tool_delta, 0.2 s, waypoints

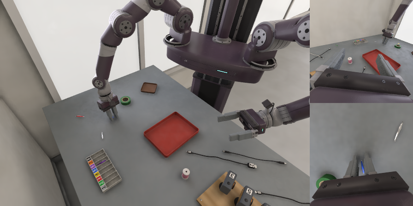R -217 706 636, 15 98 -15, -72 1 -69, 21. L 273 519 418, -97 18 -13, -10 16 98, 94. Base. Camera 1541, 0 69 73, 100 -1 0

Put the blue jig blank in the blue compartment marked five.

R498499499500500500492 L500500500500500500500 B500500500
